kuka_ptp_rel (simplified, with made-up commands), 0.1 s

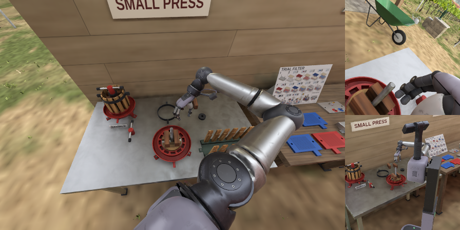R joints 81 100 102 109 -50 -83 -57, 331 -309 270, -21 8 -97, 36 93 0, 39, tips 13 14 104, 20 65 106, 6 66 105, -8 34 55. Torso joints 846. Base. Head -40 52. Camera 107 -50 712, 47 -39 -79, -64 -77 0

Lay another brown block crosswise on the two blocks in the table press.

PTP_REL {A1 0.00, A2 -0.13, A3 0.02, A4 -0.03, A5 -0.05, A6 0.02, A7 0.10}
GRIP(39.6)
SET_base({forward -14.7, left -23.6, turn_left 1.92})
